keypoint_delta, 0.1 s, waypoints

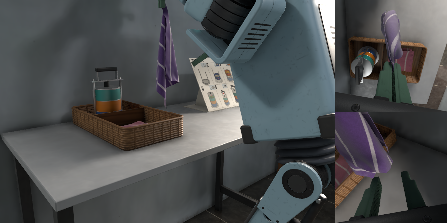R 119 54 1211, -81 58 6, 8 0 100, 32. L -23 -178 1139, 0 100 0, 54 0 -84, 2. Base. Camera 304, 0 22 98, 100 0 0

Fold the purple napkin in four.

R498500507502502493498502493 L500500500497500504502500496 B500500500
